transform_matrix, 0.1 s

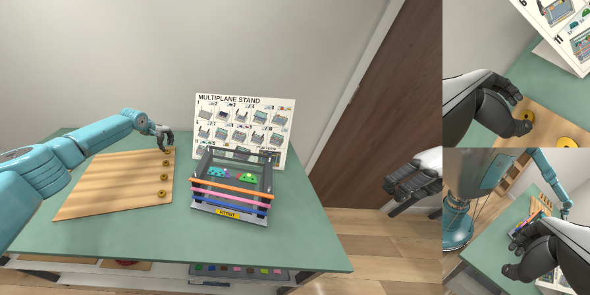R 383 -369 232, 0 0 -100, -3 100 0, 26, tips 16 26 125, 24 67 126, 6 68 126. L 712 302 57, 0 0 -100, -98 18 0, 38, tips 15 -21 124, 24 -74 125, 7 -74 125. Base. Head 4 39. Camera 171 6 508, 77 6 -63, 7 -100 0
right matrix: -1.000 -0.031 -0.002 0.383 -0.031 1.000 -0.001 -0.369 0.002 -0.001 -1.000 0.232; gripper: 0.026; thumb: 0.016 0.026 0.125; index: 0.024 0.067 0.126; middle: 0.006 0.068 0.126
left matrix: -0.175 -0.985 -0.001 0.712 -0.985 0.175 -0.004 0.302 0.004 0.001 -1.000 0.057; gripper: 0.038; thumb: 0.015 -0.021 0.124; index: 0.024 -0.074 0.125; middle: 0.007 -0.074 0.125
base: 0.000 0.000 0.000
head: 0.072 0.688

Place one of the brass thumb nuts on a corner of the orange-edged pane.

right matrix: -1.000 -0.031 -0.002 0.383 -0.031 1.000 0.000 -0.369 0.002 0.000 -1.000 0.232
left matrix: -0.163 -0.987 -0.002 0.717 -0.987 0.163 -0.002 0.308 0.003 0.002 -1.000 0.052; gripper: 0.039; thumb: 0.015 -0.020 0.124
head: 0.073 0.688
